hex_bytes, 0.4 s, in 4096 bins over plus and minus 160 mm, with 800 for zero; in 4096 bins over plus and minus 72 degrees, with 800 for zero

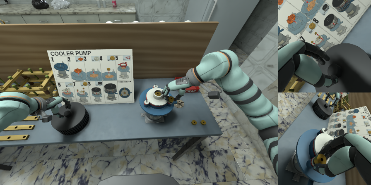R 138 373 289, 1 100 1, -98 1 21, 17, tips 13 25 104, 19 55 105, 5 54 105. L -341 452 274, 1 100 0, -12 0 -99, 36, tips 13 -15 105, 20 -63 106, 5 -63 105. Base. Head -2 41. Camera 552, 0 76 65, 100 -1 0

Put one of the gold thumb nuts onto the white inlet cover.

8058007F97FA80AA12F8A7EE79182480B83A81A8028208128008008008008008008E6800800800800800800800800800800800800800800
